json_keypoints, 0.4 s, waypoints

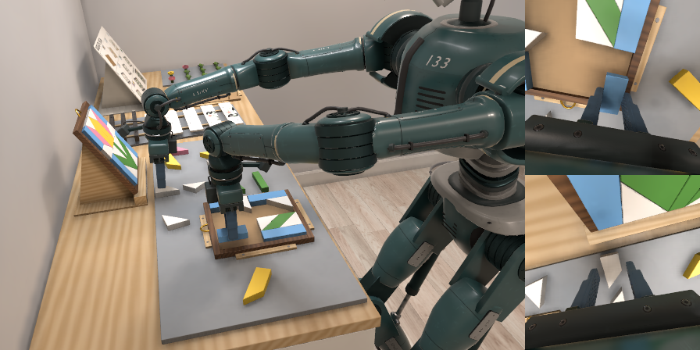R 658 -304 57, 8 0 -100, -2 -100 0, 43. L 518 -16 62, 0 0 -100, 1 100 0, 30. Base. Camera 604 845 645, -16 -87 -47, -98 21 -6
{"right": {"points": [648.4, -303.8, 176.9, 658.7, -272.6, 57.2, 657.6, -335.8, 57.3]}, "left": {"points": [517.1, -16.9, 182.2, 517.7, 8.7, 62.3, 517.3, -41.5, 62.1]}, "base": [0.0, 0.0, 0.000]}

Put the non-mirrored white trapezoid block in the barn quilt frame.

{"right": {"points": [649.2, -301.0, 160.3, 659.2, -271.1, 40.2, 658.6, -334.2, 41.1]}, "left": {"points": [515.1, -15.3, 175.5, 515.5, -4.8, 55.6, 515.5, -24.8, 55.5]}}
